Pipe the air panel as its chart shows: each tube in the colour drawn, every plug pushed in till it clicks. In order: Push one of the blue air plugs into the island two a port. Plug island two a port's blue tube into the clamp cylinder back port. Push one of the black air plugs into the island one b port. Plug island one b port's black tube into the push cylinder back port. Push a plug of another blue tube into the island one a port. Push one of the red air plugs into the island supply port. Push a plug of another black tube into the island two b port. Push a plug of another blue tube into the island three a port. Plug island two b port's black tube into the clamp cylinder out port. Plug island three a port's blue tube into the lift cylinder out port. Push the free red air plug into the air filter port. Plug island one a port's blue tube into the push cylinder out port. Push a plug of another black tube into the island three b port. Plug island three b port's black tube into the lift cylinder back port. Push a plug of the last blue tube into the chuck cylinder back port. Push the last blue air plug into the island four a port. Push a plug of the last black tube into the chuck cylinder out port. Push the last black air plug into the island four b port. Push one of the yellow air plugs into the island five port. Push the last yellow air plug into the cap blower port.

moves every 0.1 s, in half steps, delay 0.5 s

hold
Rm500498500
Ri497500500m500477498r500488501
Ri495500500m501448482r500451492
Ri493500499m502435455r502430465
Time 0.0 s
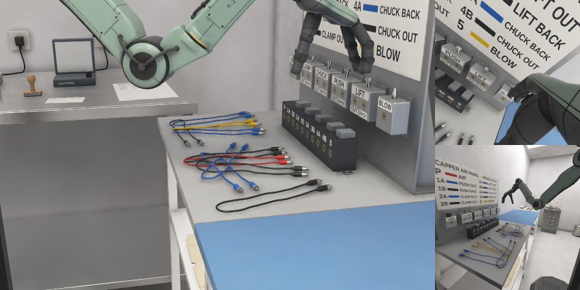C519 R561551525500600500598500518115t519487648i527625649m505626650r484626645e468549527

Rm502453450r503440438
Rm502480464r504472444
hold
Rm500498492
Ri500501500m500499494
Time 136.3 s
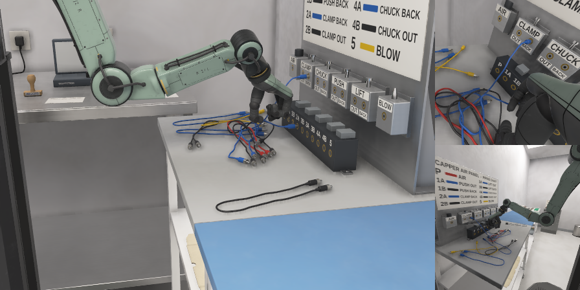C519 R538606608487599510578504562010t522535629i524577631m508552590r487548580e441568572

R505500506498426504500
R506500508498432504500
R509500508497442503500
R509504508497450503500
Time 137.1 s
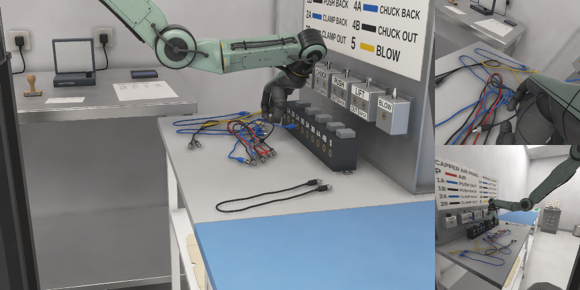C519 R540606609480597488472506596010t522535629i524577631m508552590r487548580e480546577

hold
hold
R488510489503504500500i500501500
R477520478507508499500
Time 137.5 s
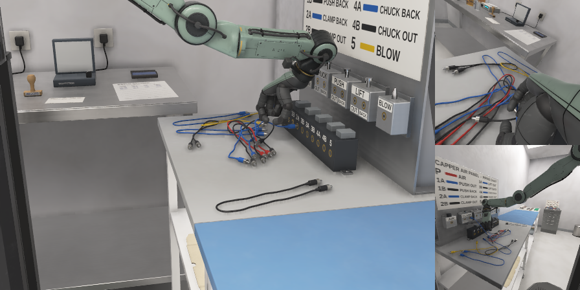C519 R542609610484597480444507582010t522535629i524577631m508552590r487548580e490533584

R468526469509510498500
R466526468510510500500
R474530474508508501500
R485530484504506499500
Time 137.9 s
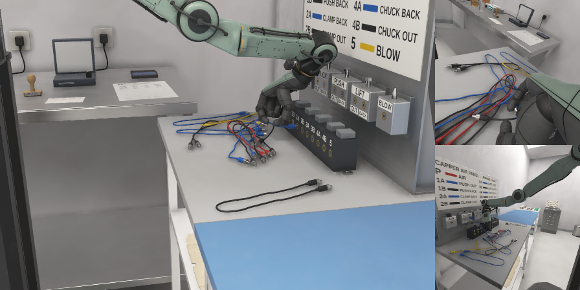C519 R542609610484597480442507581010t522535629i524577631m508552590r487548580e491532584

R492526493
R496520498
R500510500
hold
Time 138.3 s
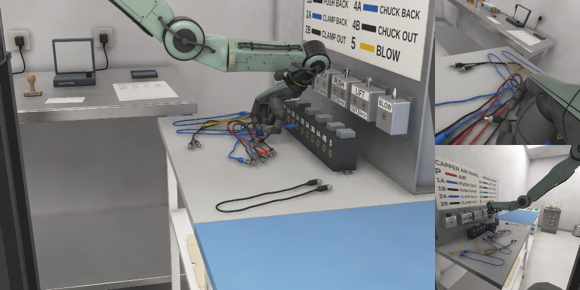C519 R536614605484598488448502585011t522535629i524578631m508552590r487548580e481544578

hold
hold
Rt500503500i500497500
Rt500505499i500495500
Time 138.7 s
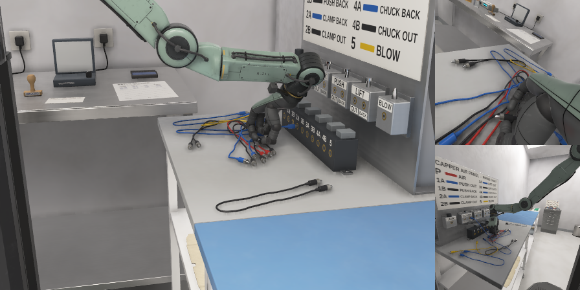C519 R533620603484598490450501587011t522535629i524578631m508552590r487548580e479546576

hold
Ri501495500
Rt500501500i501495500
Rt500501500i501495500
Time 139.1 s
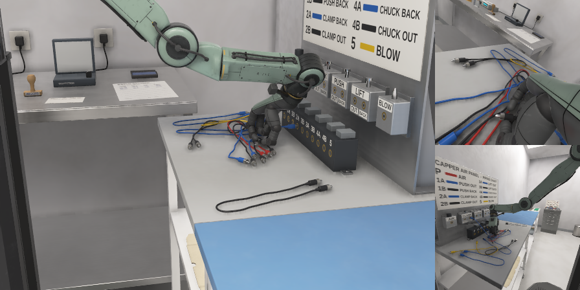C519 R534620603484598490450501587011t522535629i524578631m508552590r487548580e479546576

Rt500501500i500495500
Rt500503500i500495500
Rt500501500i500498499
Rt500504498i501496497m500500498r500500498
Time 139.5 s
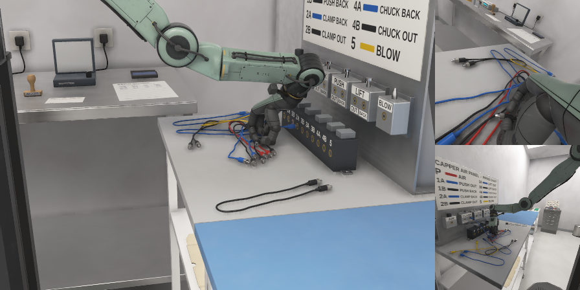C519 R534620603484598490450501587004t522540628i524573631m508552590r487548580e479546576

Rt501507497i502493496m500499496r500500496
hold
Ri500496499m500500496r500500496
Rt500502500i500498500m500500496r500500497
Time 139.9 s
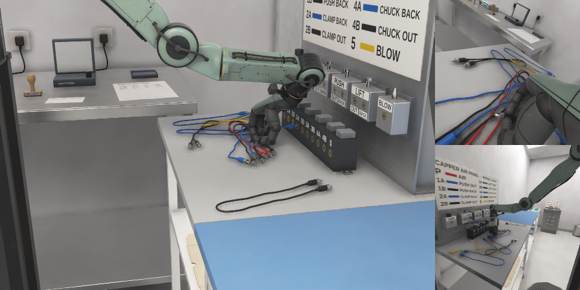C519 R534620603484598490450501587001t522540629i524568631m508552590r487548580e479546576

Rt500500501i500500501m500500496r500500497
Rt500501500m500500496r500501497
Ri500499500m500500497r500501497
Rt500503499i500498499m500501497
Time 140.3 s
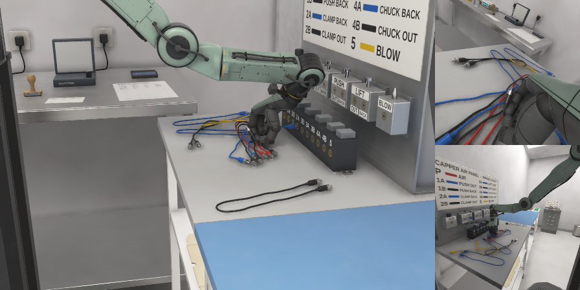C519 R534620603484598490450501587000t523546627i526562628m508551586r487548576e479546576

Ri500497499r500501498
Rt500504499i500496499m500501498r500501498
Rm500501498r500501498
Rt501505498i501496498m500501498r500501498
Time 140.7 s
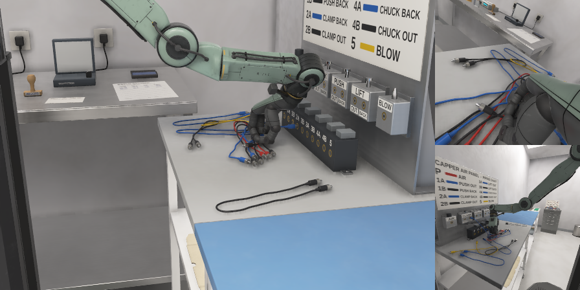C519 R534620603484598490450501587000t523546628i526562629m508552582r487549573e479546576

Ri501495498m500501498r500501498
Rt501506498
Ri501495498
Rt501507497i501494497
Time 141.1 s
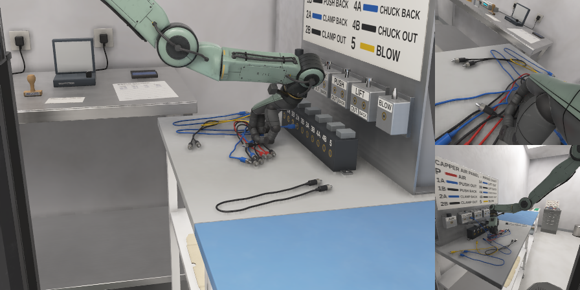C519 R534620603484598490450501587000t522546628i525561630m508553578r487550570e479546576

hold
hold
hold
hold
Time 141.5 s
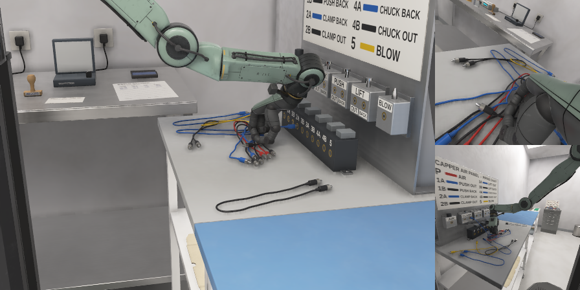C519 R534620603484598490450501587000t522547628i526561630m508554576r487551567e479546576

hold
hold
hold
hold
hold
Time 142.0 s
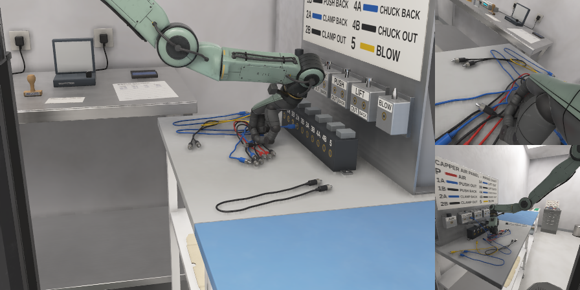C519 R534620603484598490450501587000t522547628i526560630m508554576r487551567e479546576

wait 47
Rt502506497i501496497m500500501r500500501
R500498500t501500499i500503499m500499505r500499505
R500494500t500492500i498513500m500499507r500498510
R500492500t500488502i497516501m500498510r500499508
R500488500t500490501i498513501m499499509r500499507
R499482498m500500503r500499504
R495480491500504503500m500500503
R490482485500510503500m500501502
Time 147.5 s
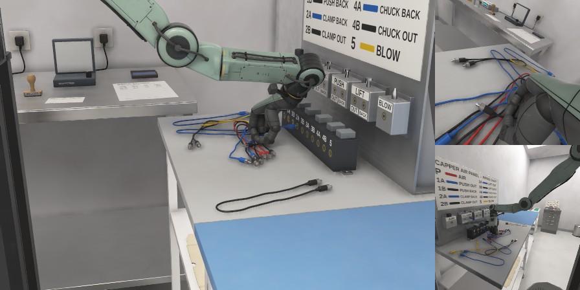C519 R534620603484598490450501587000t522547628i526561630m508554577r487551569e479546576

R488484482500512503500
R489486483500510503500
R494492489i500499500
hold
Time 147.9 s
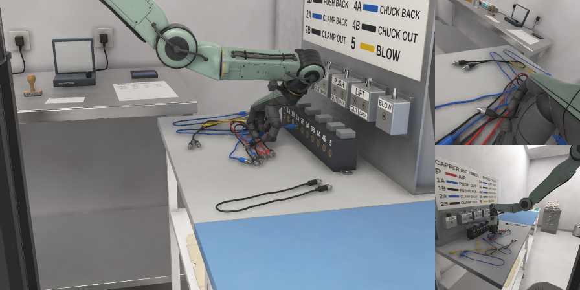C519 R534617602484598490450501587009t522536629i523577630m508552588r487549579e478547576

hold
hold
hold
hold
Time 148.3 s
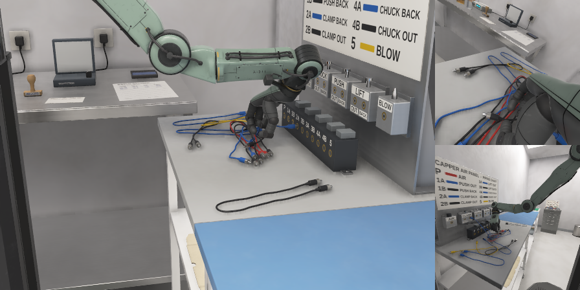C519 R531613599481598491457500590010t522536629i523578630m508553590r487548580e474550573

hold
hold
hold
hold
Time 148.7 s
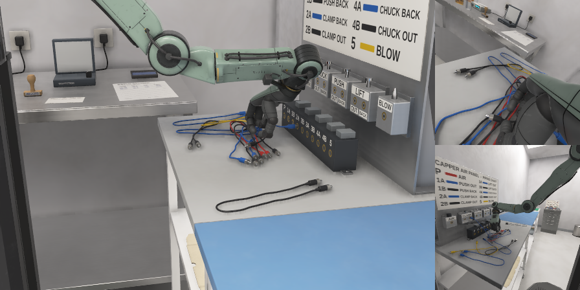C519 R531613598481598491458500591010t522536629i523577630m508553590r487548580e474551573

hold
hold
hold
hold
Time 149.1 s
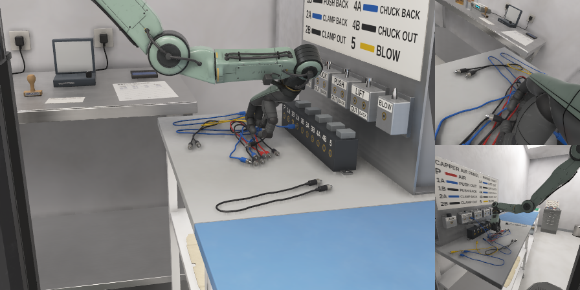C519 R531613598481598491457500591010t522536629i523577630m508553590r487548580e474551573

hold
hold
hold
hold
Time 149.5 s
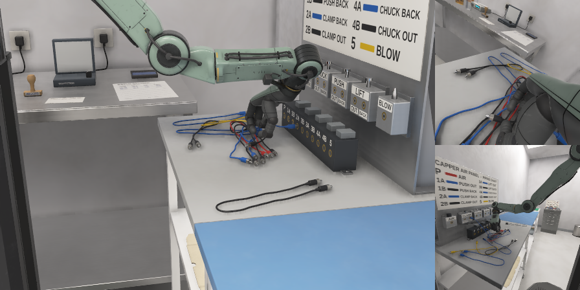C519 R531613598481598491457500591010t522536629i523577630m508553590r487548580e474551573

hold
hold
hold
R489512496501498494500
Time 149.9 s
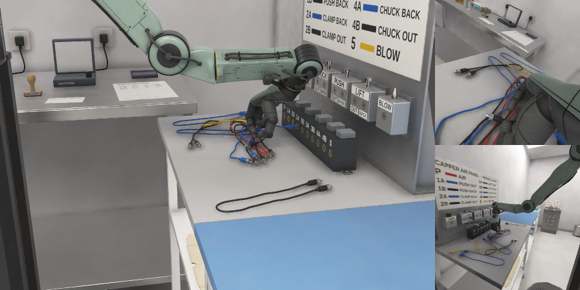C519 R531613598481598491457500591010t522536629i523577630m508553590r487548580e474551573

R478524492501498489500
R477530490500498497500
R485530494499498508500
R496526498499498508500
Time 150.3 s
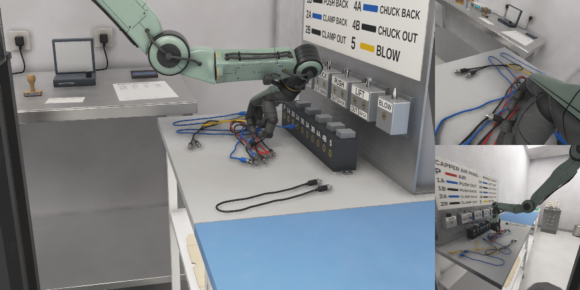C519 R531613598481598491457500591010t522536629i523577630m508553590r487548580e474551573

R500522500
R500512500
hold
R498510501500500503500
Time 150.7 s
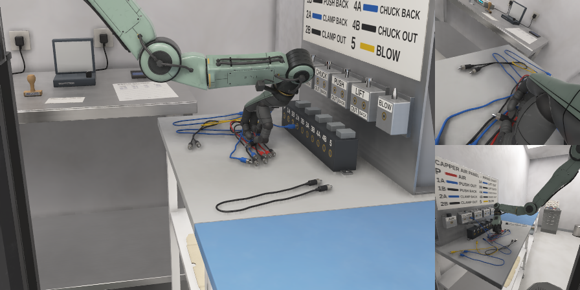C519 R528617597485598491456501590010t522536629i523577630m508553590r487548580e469555572

hold
Rt499499502
R497508500500500500500
hold
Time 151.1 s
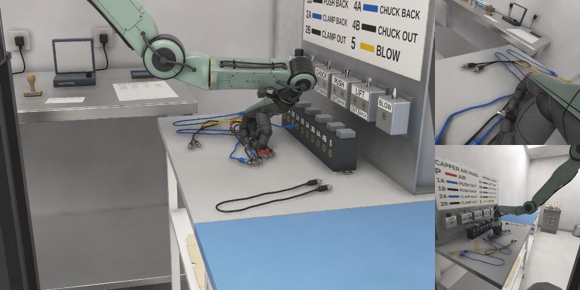C519 R527621597481598491456500590010t523536628i524577630m508553590r487548580e471553572

Ri500500501
Rt499499503
Rt498498503
hold
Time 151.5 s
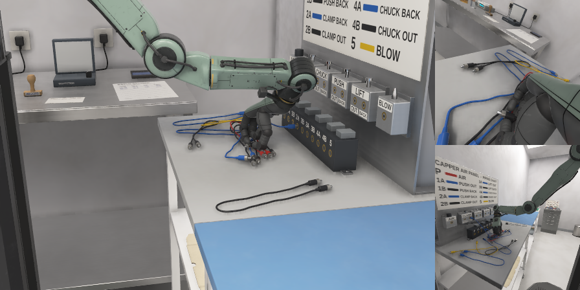C519 R527621597481598490456500590010t523536628i524577630m508553590r487548580e472552572

hold
Ri499501500
hold
hold
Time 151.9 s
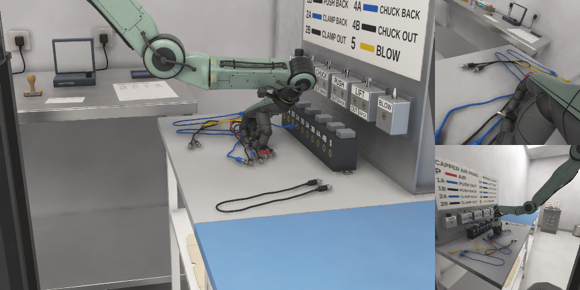C519 R527621597481598490456500590009t523536628i524577631m508553590r487548580e472553572

Rt498497502
hold
hold
hold
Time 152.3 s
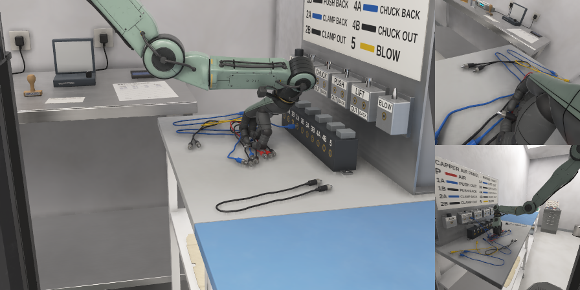C519 R527621597481598490456500590009t523536628i523577631m508553590r487548580e472553572

Rt498496503
R500506500
Rt499501501i500497500
R500506500t500503500i501495500
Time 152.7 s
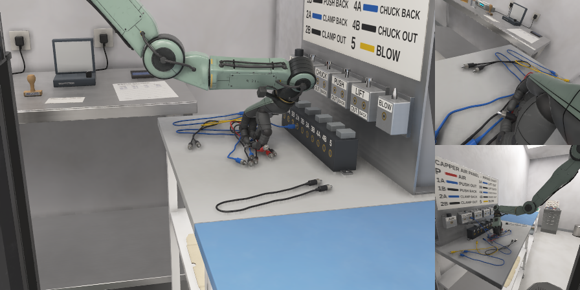C519 R527621597481598490456500590009t522536628i523577630m508553590r487548580e471553572

R500504500t500504500
Rt500498500i501495500
Ri500495500
Ri500495500
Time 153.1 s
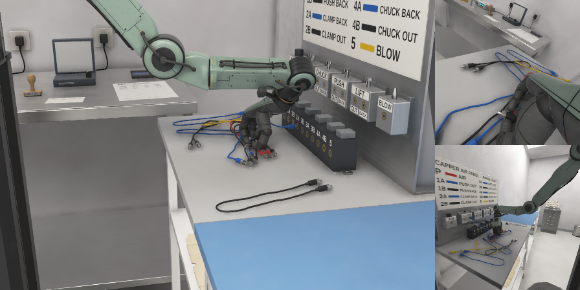C519 R527621597481598490456500590010t522536629i523577630m508553590r487548580e471553572

Ri500495500
R500502500i500499500
Rt499502500i500498498m500500499r500500499
Rt499500501i500498500m500499500r500500501
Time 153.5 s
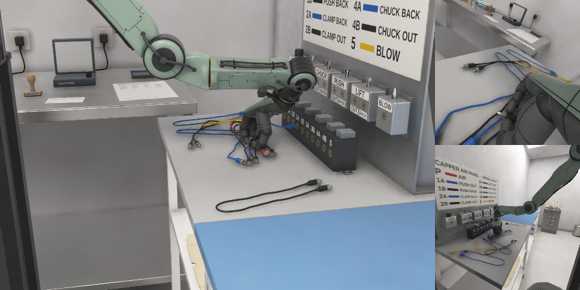C519 R527621596481598490456500590005t523538628i524572631m508553590r487548580e471553572

Rt499503501i500499500m500499500r500500501
Rt499504501i500501501
Ri500501500m500501500
R500504500t499501500i500498499r500500499
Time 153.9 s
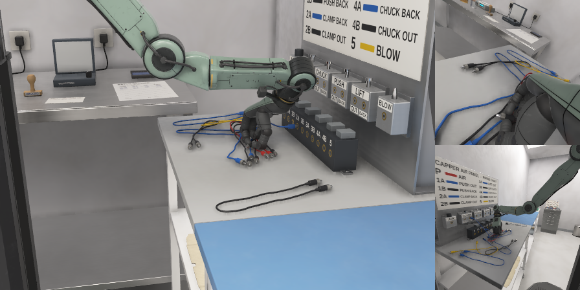C519 R527621597481598490456500590005t523536628i524568631m508553590r487548580e471553572

Rt500503499i501494498m500500498r500500497
Rt500505498i501492497m500499496r500500496
Rt500506498i501492497r500500496
Ri501492497m500500496r500500496
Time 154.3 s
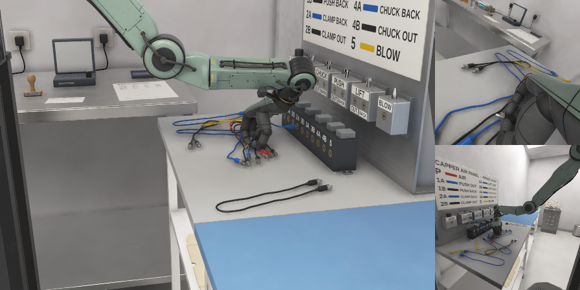C519 R527621597481598490456500590002t523538628i525567631m508552590r487548580e471553572

Rt500507498m500500496r500500497
Rm500500496r500500497
Rm500500496r500501497
Ri501492496m500500496r500501497
